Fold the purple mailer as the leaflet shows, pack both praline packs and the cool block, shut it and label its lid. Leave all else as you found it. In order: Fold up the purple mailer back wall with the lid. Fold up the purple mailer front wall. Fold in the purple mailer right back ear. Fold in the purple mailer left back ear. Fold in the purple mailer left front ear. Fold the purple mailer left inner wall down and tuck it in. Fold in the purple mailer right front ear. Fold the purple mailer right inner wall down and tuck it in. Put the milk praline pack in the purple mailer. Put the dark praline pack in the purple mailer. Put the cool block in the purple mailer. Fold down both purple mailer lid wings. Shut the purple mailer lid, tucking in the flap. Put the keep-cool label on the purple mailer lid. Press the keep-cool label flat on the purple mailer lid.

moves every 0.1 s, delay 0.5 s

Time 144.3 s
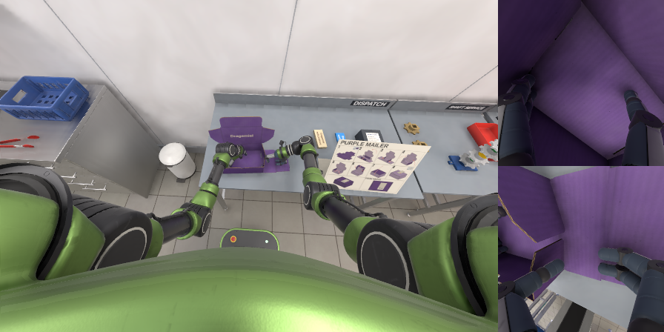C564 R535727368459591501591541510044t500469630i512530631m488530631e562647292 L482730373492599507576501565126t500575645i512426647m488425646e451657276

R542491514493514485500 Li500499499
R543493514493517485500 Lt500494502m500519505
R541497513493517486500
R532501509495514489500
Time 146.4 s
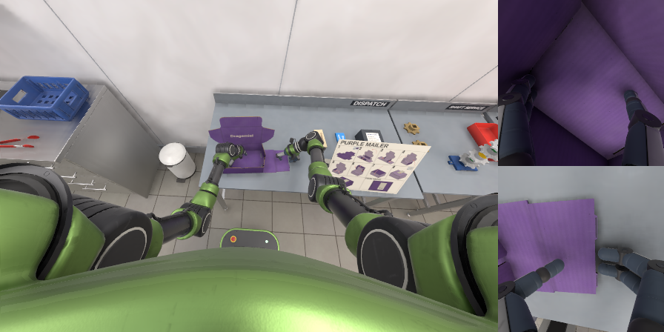C564 R557733375484599502599516502044t500469630i512530631m488530631e567643298 L482730373492599507576501565126t500575645i512426647m488426646e451657276

Rm500497501
Ri500495500m500495500
R494502498i500494500m500494500
R494500498i500493500m500493500
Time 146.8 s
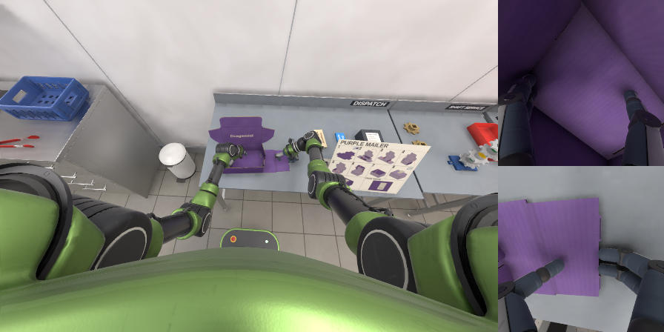C564 R555734375485599500599515502045t500469630i512531630m488531630e566642300 L482730374492599508576501565126t500575645i512426647m488426647e451657276

R494498498500500503500i500492500m500492500
R494497498500500505500i500490500m500491500
R495496498499500506500i500489499m500489500 Li500500499
R496496498499500506500i500489498m500489499
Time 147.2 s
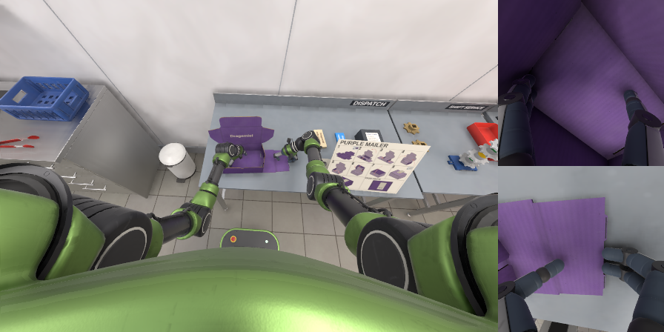C564 R553733375486599500599514502049t500469630i512535631m488535631e565643300 L481730374492599508576501565126t500575645i512426647m488426646e451657276

R495494498499500507500i500488497m500488498 Lm500520506
R495491499500499508500m500488497 Li500500501
R494489498500499508500i500488496m500488496 Li500500501
R494488499500499508500i500488496m500488496 Lt500497502
